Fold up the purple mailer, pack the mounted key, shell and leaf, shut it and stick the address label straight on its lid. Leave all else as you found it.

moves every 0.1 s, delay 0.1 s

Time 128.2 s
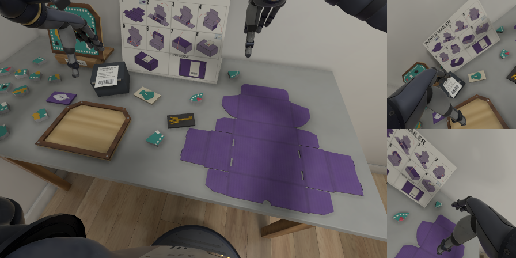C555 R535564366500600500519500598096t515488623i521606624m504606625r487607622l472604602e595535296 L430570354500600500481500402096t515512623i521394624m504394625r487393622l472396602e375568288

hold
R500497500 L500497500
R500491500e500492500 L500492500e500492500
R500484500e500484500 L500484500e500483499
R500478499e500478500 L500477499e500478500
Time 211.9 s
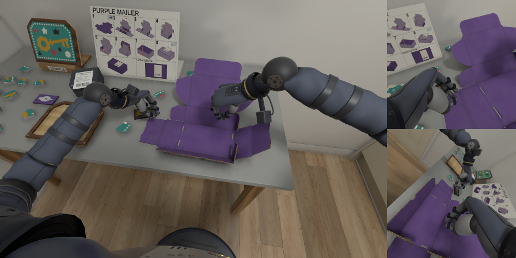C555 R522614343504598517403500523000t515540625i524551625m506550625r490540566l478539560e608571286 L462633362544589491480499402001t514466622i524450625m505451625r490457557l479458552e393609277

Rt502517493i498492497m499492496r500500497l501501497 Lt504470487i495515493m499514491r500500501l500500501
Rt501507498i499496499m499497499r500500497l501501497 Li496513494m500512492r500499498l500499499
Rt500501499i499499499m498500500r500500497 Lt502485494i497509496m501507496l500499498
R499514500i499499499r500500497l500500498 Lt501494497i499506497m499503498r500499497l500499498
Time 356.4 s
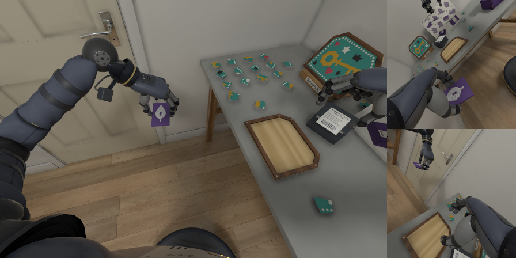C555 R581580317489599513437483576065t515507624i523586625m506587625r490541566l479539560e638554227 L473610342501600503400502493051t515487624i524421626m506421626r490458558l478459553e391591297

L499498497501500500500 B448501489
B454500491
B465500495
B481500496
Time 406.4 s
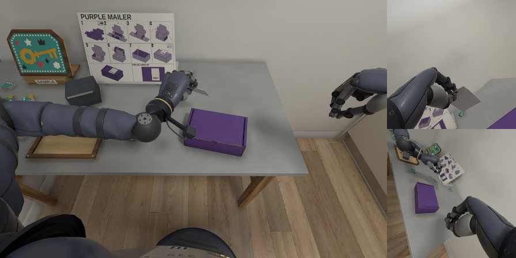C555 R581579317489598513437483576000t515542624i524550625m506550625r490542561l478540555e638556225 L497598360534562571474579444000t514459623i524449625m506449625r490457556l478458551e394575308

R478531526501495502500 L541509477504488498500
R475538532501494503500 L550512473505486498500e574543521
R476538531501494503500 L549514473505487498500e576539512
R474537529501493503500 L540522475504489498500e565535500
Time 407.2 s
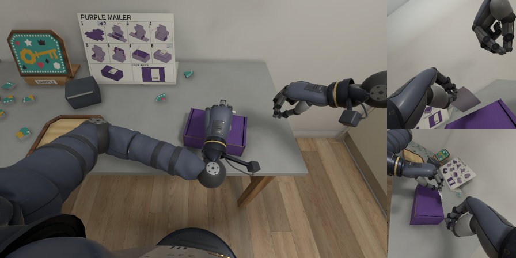C555 R561607339480597512427477565000t515542624i524550625m506550625r490542561l478540555e630575252 L524612345516553583492585447000t514459623i524449625m506449625r490457556l478458551e436601313

R476533528501495502500e479520528 L497512489500500499500
R485520516501497501500 L497514487
L498515488
R501500499 L498516489500501499500
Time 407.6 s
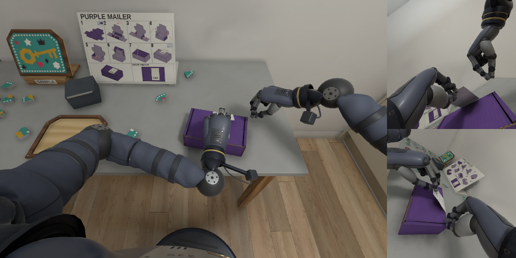C555 R551620350476597511423475559000t515542624i524550625m506550625r490542561l478540555e622583263 L523617341517553583493585447000t514459623i524449625m506449625r490457556l478458551e435604310

L498515491
R500500500 L498510496
hold
L500500500
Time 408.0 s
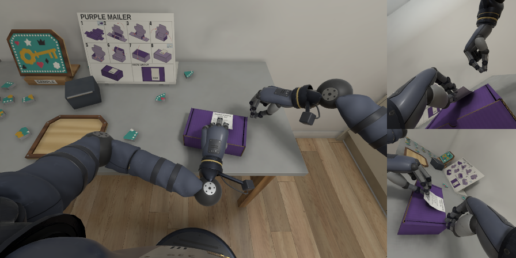C555 R551620350476596511423474559000t515542624i524550625m506550625r490542561l478540555e621583264 L522623338518553583493585448000t514459623i524449625m506449625r490457556l478458551e435607308

hold
hold
hold
L500500499
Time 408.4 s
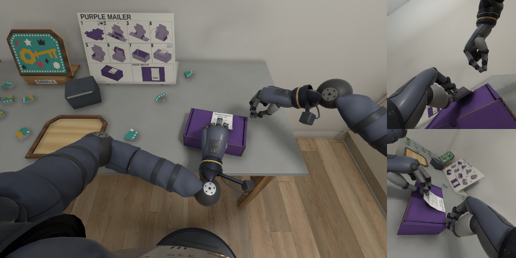C555 R551620350476596511423474559000t515542624i524550625m506550625r490542561l478540555e621583264 L522623338518553583493585447000t514459623i524449625m506449625r490457556l478458551e435607308

L500499499
hold
hold
hold
R484504506 L499500499
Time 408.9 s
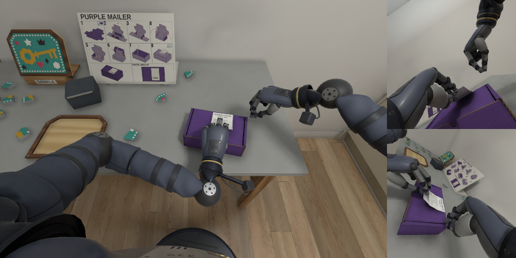C555 R551620350476596511423474559000t515542624i524550625m506550625r490542561l478540555e621583264 L522623338518553583493585447000t514459623i524449625m506449625r490457556l478458551e435607308

R467508512
R460509515
R461509515 L499501500500501500500
R463512512
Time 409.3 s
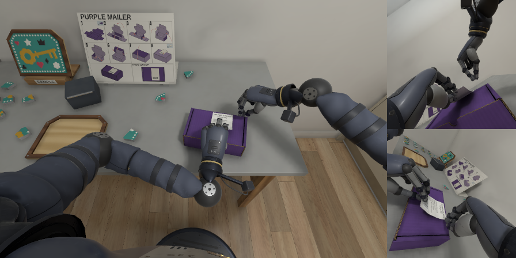C555 R540623354476597511423474559000t515542624i524550625m506550625r490542561l478540555e615586271 L522623337518553583493585447000t514459623i524449625m506449625r490457556l478458551e435607308

R467515509
R480510505e488503510
R494504502
R501504500 L500501500
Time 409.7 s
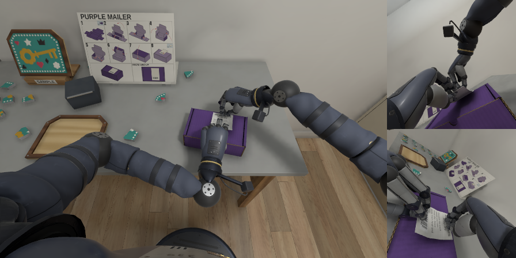C555 R527628358477597511423475559000t515542624i524550625m506550625r490542561l478540555e607589278 L522623337519553583493585447000t514459623i524449625m506449625r490457556l478458551e434607307

R501507499 L500502499
R500509500 L500502500
R499509500 L500503500
Rt501508497i499495498m500496498
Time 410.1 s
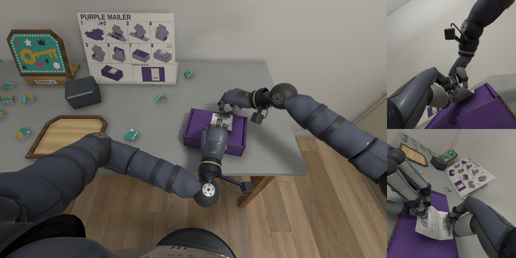C555 R527630359476596512423474559000t515542623i524550625m506550625r490542561l478540555e606591278 L522624337519553583493585448000t514459623i524449625m506449625r490457556l478458551e434608308

R500507500t502520491i497489495m499489494
Rt504531483i495483491m499484490r500500498l501501499
Rl501501498
Rm501488493r500501497 L500500501
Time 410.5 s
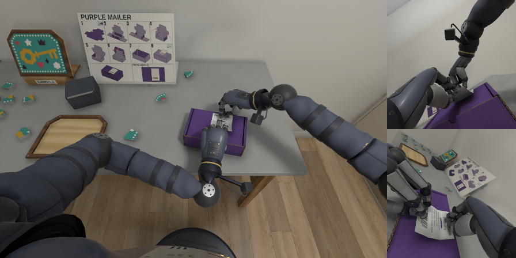C555 R527631359476596512423474559000t515548621i524549625m503547622r490542560l478540555e606591278 L522624337519553583493585448000t514459623i523450625m506449625r490457556l478458551e434608307

Rr500501497l500501498
Rl500501498
Ri496482491 L500500502
hold
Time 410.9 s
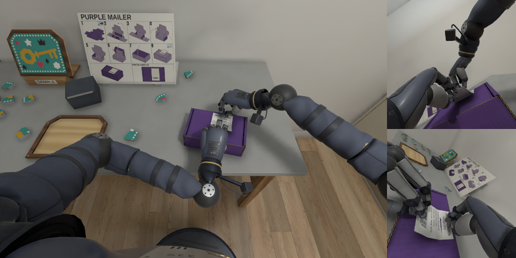C555 R527631359476596512423474559000t516549621i523551625m505546622r490543557l478542552e606591278 L522624337519553583493585448000t514459623i523450625m506449626r490457556l478458551e434608307

L500501501
Rt503522487i496484493m499490495r499501498l500501499
Rt502514492i498488495m499494497l500501498
Rt500506496i499493498m499498500r500501498 Lt501492497i499505498m500506497
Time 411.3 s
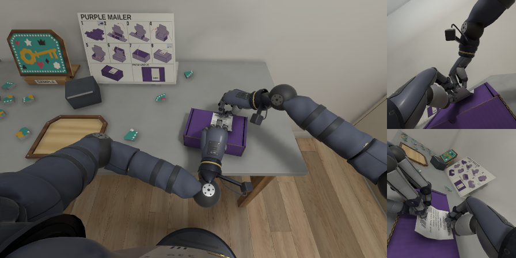C555 R527631359476596512423474559000t516549621i524551625m506546622r490543556l478542551e606591278 L522624337519553583493585448000t514459623i523450625m506449626r490457556l478458551e434608307

Rt499497500i499499500m500501502r500501498l500501498 Lt501500500i500501500m500501500
Rt499493502i499502501m502504503r500501500l500499500 Lt500502500i500498500m500498500
Rm501504503r500499502l501498502 Lt500503500i500497500m500497500
Rt498496501m500504503r500498504l501498504 Lt500504500i500496500m500496500
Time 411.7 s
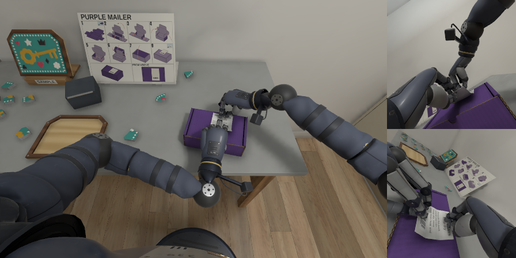C555 R527631359476596512423474559000t516547621i525551626m505545622r490544554l478543549e606591278 L522624337519553583493585448000t514461624i524449625m506448626r490457556l478458551e434608307

Rr500498504l501499504 Lt500508500i500490500m500490500r500501502l500501501
Rt498496500i500499500r500499503l501499503 Lt501513500i500488500m500488499r500503503l501503503
Rt499496500m499505503r500500502 Lt501513500r500502506l500501504
Rl500500501 Lt501511501r500501504l500501503
